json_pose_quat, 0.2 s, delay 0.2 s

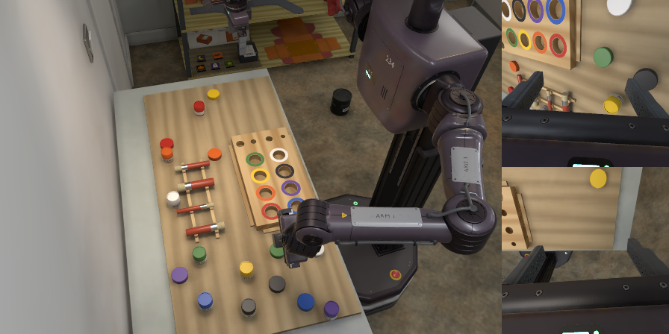R 406 -411 273, 0 0 -100, 0 -100 0, 110. L 485 263 161, -7 -52 -85, 12 84 -53, 110. Base. Camera 758 803 1204, -20 -59 -78, -95 31 0
{"right": {"position": [0.406, -0.411, 0.273], "rotation": [0.000, -1.000, 0.000, 0.001], "gripper": 0.110}, "left": {"position": [0.485, 0.263, 0.161], "rotation": [0.015, -0.066, -0.959, 0.274], "gripper": 0.110}, "base": [0.000, 0.000, 0.000]}

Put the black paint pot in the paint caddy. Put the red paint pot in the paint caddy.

{"right": {"position": [0.406, -0.412, 0.272]}, "left": {"position": [0.508, 0.266, 0.166], "rotation": [0.016, -0.145, -0.974, 0.172]}}
